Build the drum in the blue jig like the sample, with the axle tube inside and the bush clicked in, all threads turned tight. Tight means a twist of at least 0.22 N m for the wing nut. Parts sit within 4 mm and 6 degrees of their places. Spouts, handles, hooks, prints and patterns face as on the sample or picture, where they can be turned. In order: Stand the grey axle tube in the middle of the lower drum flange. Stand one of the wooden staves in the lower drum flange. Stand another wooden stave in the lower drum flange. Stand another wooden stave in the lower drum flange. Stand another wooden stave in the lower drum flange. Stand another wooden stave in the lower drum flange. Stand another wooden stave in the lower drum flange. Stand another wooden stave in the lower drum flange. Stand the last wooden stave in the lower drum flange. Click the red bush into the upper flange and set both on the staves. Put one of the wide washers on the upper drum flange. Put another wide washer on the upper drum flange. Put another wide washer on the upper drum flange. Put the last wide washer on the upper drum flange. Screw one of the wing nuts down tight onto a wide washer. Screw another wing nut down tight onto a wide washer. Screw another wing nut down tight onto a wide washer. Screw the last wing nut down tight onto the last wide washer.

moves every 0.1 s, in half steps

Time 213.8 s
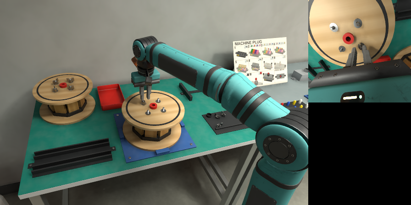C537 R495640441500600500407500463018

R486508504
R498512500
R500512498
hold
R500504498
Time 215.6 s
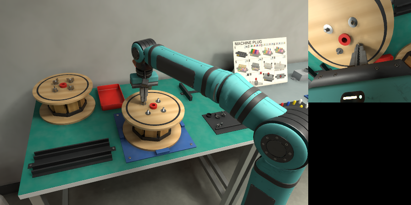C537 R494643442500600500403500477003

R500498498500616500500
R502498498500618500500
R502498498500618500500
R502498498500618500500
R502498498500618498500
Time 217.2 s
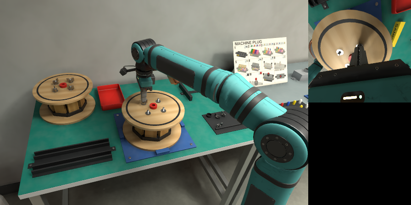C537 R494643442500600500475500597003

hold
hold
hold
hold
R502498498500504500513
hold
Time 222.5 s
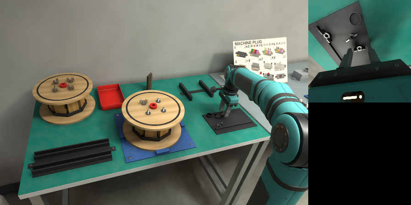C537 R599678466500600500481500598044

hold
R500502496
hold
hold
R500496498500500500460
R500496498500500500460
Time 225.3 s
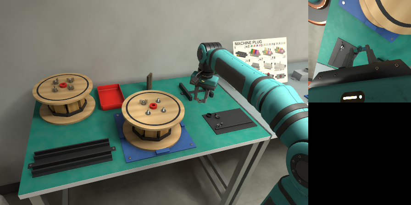C537 R558645448500600500410500543035

R423476465500452500500
R425476465500452500500
R425476465500450500500
R425476465500450502500
R423476465500452502500
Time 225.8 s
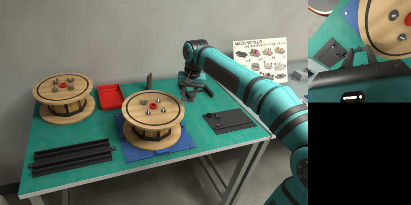C537 R542640441501600500400501510035

R423476465500452502500
R423476463500452502500
R425476463500450502500
R425476463500452500500
R427478465500452500500
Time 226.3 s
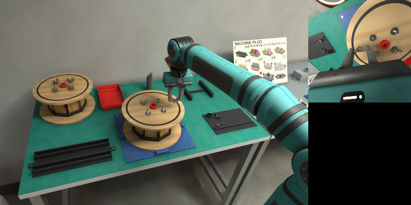C537 R526636434500600501403501476035

R430486469498456500500
R440498471498460502500
R458514479498472502500
R476526488500484502500
R490524494
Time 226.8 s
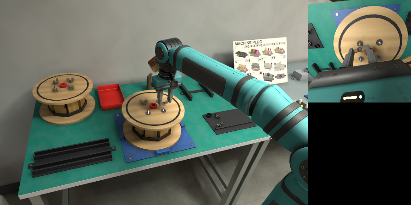C537 R516638430500600500411500455035

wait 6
R502498500
hold
hold
R502498498
hold
hold
hold
hold
hold
R502502498
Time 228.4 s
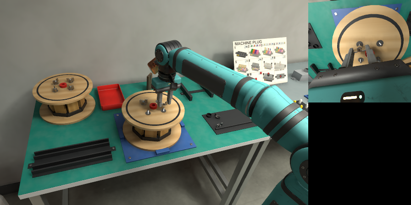C537 R516639430500600500411500455035

R502504498
R502508498
R500510498
R500514498
R500514498
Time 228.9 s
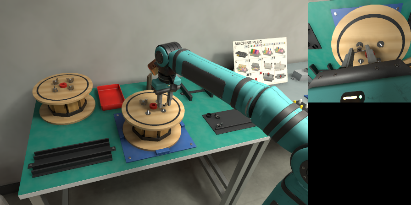C537 R516641430500600500411500455035

R502514498
R502512498
R502512498
R502510498
hold
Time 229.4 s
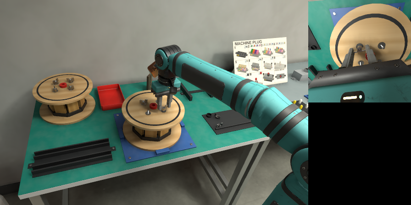C537 R516643430500600500411500455035

R502498498
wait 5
R500498498500546500500
R500500498500592500500
R500500498500632500500
R500500498500644500500
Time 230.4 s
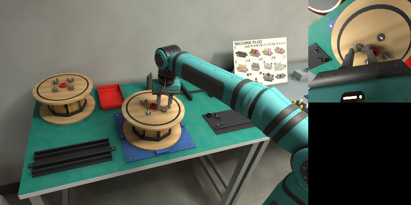C537 R516643430500600500400500502035

R500500498500646500500
R502500498500640500500
R502500498500602500500
hold
hold
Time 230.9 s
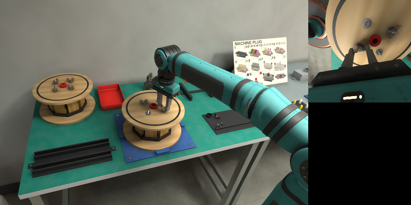C537 R516643430500600500428500569035

hold
hold
R502500498500500500500
hold
hold
R502498498
hold
hold
hold
R502498498500500500500
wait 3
R502498498500500500510
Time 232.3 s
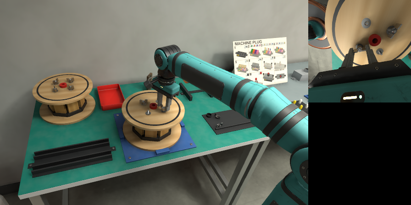C537 R516643430500600500429500571035

hold
hold
hold
R498498496
R488494486500498500500
R480492478
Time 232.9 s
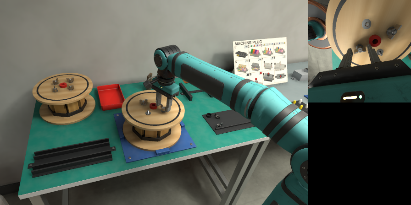C537 R516643430500600500429500571045

R480492476
R484496482
R492498488
hold
hold
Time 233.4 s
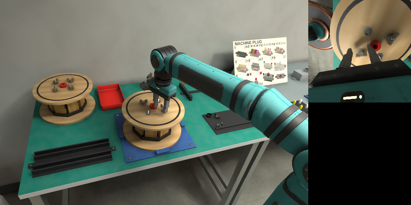C537 R513643426500600500429500570045

R502496498500500500460
R502498500500500500460
R502498500500500500470
hold
R500498498
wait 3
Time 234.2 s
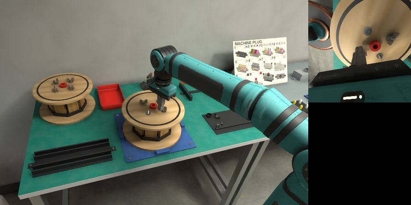C537 R513643426500600500429500570000

R494498514500496500500
R490498528500492500500
R493498542500488500500
R507498544500486500500
R527496536500486500500
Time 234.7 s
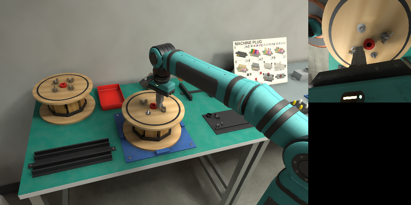C537 R512643433500600500424500565000

R542496527502486500500
R550498511502486500500
R550498493502486500500
R540498471500486500500
R531498456500486500500
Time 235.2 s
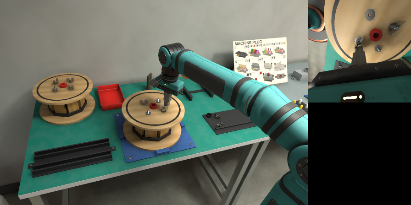C537 R521643433500600500418500558000

R511498450500484500500
R491498450500484500500
R473498460500486500500
R458498471500486500500
R452498491500486500500
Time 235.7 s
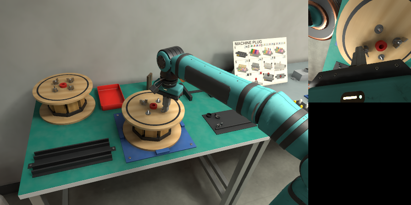C537 R518643425500600500413500550000

R454498509500486500500
R462498527500486500500
R475498540500486500500
R495498546500486502500
R515498546500486502500
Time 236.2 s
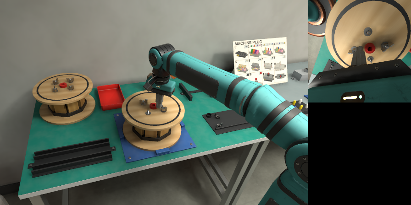C537 R511643431500600500408500540000

R533498537500486502500
R546498523500486500500
R550498503500486500500
R548496483502486500500
R539496467502486500500
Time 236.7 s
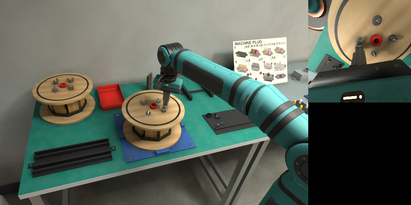C537 R520643434499600500405500531000

R525496454502486498500
R501498450500486498500
R483498452500486498500
R467498461498486500500
R456498477500486500500
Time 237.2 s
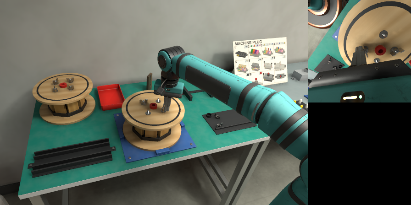C537 R519643426500600500402500522000

R452498499500486500500
R456498517500486502500
R467500533500486502500
R483498544500486502500
R503498546500486500500
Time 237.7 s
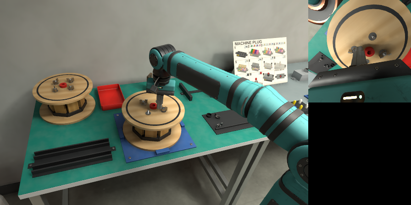C537 R511643430500600500401500511000

R521498544500486500500
R538498531500486500500
R548498515500486500500
R550498495500486500500
R546496479502484500500
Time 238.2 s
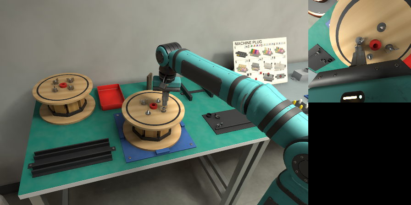C537 R517643435500600500400500502000

R533496461502484500500
R517496450502486500500
R495498450500486500500
R479498454500486500500
R462500469498486500500
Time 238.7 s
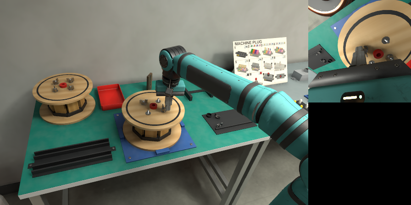C537 R520643426500600501400500491000

R452498485498486500500
R452498505498486500500
R458498523500486500500
R473498538500486500500
R491498546500486500500
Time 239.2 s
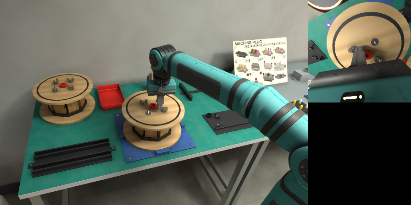C537 R511643429500600500402500481000

R511498546500486502500
R527498540500486502500
R542496525502486502500
R550498509502486500500
R550498489502486498500
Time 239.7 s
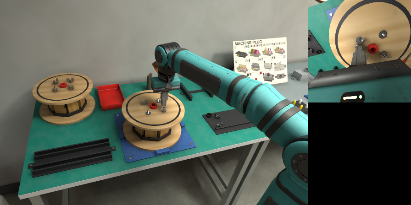C537 R517643435500600500404500471000

R542498471500486498500
R525498456500486500500
R509498452500486500500
R501496462
R498498478500494500500
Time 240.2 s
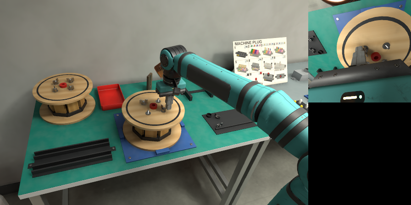C537 R521642428500600500407500463000

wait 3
R500498498
hold
R498498496
hold
hold
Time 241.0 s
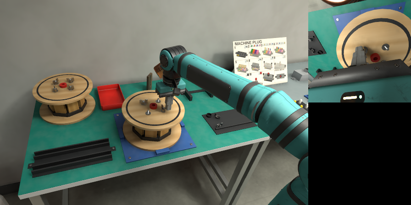C537 R521643428500600500407500462000

hold
hold
R502490500
R502482502
R496480504
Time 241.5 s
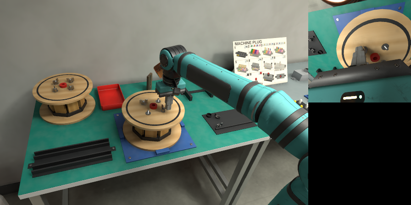C537 R521642428500600500407500462000

R488484506500500500518
R478492510
R472496512
R478504510
R488508504
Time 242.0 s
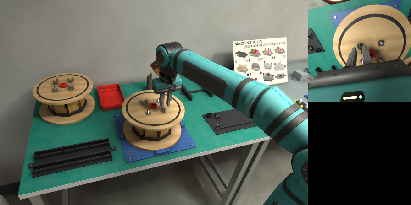C537 R517640430500600500407500462018

R496512500
R500512500
R500510500
hold
hold
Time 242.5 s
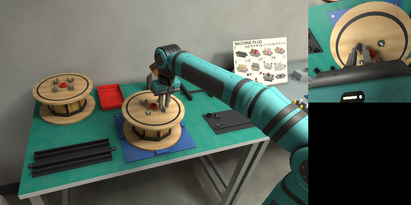C537 R516643430500600500407500462018

hold
hold
hold
R502498498500500500482
hold
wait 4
